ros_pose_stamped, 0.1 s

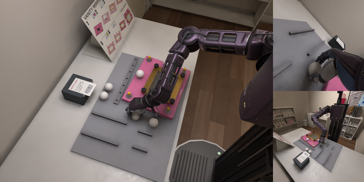R 502 35 39, 0 0 -100, 99 17 0, 35, tips 13 14 105, 20 62 106, 6 61 106, -8 34 55, -18 33 50. Base. Camera 374 517 943, 15 -55 -82, -95 -32 4
pose: {position: {x: 0.5019, y: 0.0354, z: 0.0393}, orientation: {x: -0.644, y: -0.765, z: 0.000, w: 0.000}}
gripper: {position: 0.0353}
thumb: {thumb_x: 0.0128, thumb_y: 0.0135, thumb_z: 0.1047}
index: {index_x: 0.0197, index_y: 0.0619, index_z: 0.1055}
middle: {middle_x: 0.0056, middle_y: 0.0609, middle_z: 0.1056}
ring: {ring_x: -0.0080, ring_y: 0.0336, ring_z: 0.0552}
little: {little_x: -0.0178, little_y: 0.0330, little_z: 0.0502}
base: {forward: 0.0000, left: 0.0000, turn_left: 0.000}

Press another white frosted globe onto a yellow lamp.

pose: {position: {x: 0.5018, y: 0.0354, z: 0.0392}, orientation: {x: -0.644, y: -0.765, z: 0.000, w: 0.000}}
gripper: {position: 0.0190}
thumb: {thumb_x: 0.0143, thumb_y: 0.0334, thumb_z: 0.1001}
index: {index_x: 0.0192, index_y: 0.0536, index_z: 0.1035}
middle: {middle_x: 0.0050, middle_y: 0.0534, middle_z: 0.1026}
ring: {ring_x: -0.0081, ring_y: 0.0342, ring_z: 0.0545}
little: {little_x: -0.0178, little_y: 0.0330, little_z: 0.0487}
base: {forward: 0.0001, left: -0.0001, turn_left: 0.000}
